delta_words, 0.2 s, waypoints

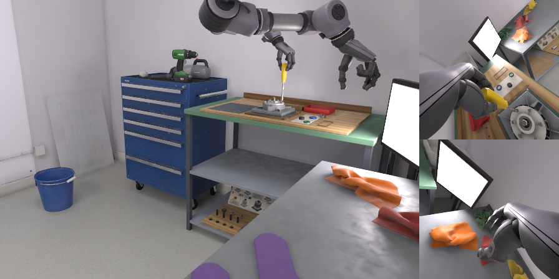R 444 124 1009, 0 100 0, 100 0 -1, 52, tips 15 13 125, 24 80 125, 5 80 125, -11 40 66, -27 38 59. L 402 136 1799, 2 100 2, -72 0 70, 20, tips 14 -28 124, 22 -63 125, 5 -63 125, -12 -43 56, -28 -40 50. Base. Camera 1243, 0 29 96, 100 -1 0

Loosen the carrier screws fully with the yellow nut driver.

R near 1 tipaway 0 open 1t500501499i500500501m500501501r500500500l500500500 L left 1 down 2 near 2 ccw 31 tipright 1 close 15t506462484i498522491m500517492r500500500l500500500 B500500500
